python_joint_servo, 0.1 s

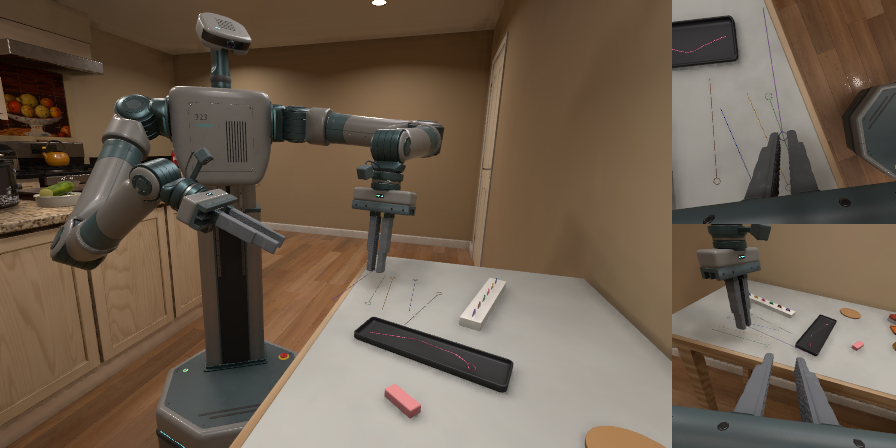R joints 38 14 -39 108 -126 62 -13, 635 110 128, 36 83 -44, 92 -39 0, 30. L joints 80 57 -87 104 -96 77 0, 611 331 57, 11 -12 -99, -73 -69 1, 11. Torso joints 729. Camera 1265 58 304, -94 26 -22, 26 97 2
right.servo_j([0.661, 0.242, -0.676, 1.886, -2.192, 1.089, -0.223])
right.gripper.move(0.030)
left.servo_j([1.400, 1.000, -1.521, 1.812, -1.680, 1.336, 0.000])
left.gripper.move(0.011)
torso.move(0.729)

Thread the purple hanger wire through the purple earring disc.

left.servo_j([1.398, 0.979, -1.515, 1.824, -1.748, 1.367, 0.411])
left.gripper.move(0.010)
